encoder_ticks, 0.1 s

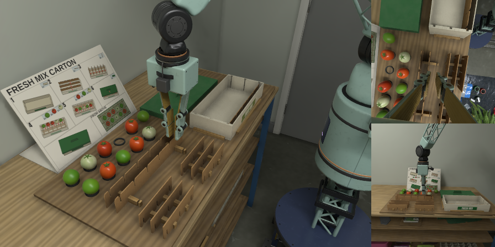R joints -46 37 105 -2 39 138, 556 533 131, 1 -2 -100, -100 1 -1, 18. Torso joints 147. Base. Camera 161 1184 695, 39 -72 -58, -88 -48 1
1525,2466,3239,2025,2496,3618,18,147,0,0,2048

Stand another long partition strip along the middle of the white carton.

1505,2496,3174,2034,2515,3630,18,147,0,0,2048
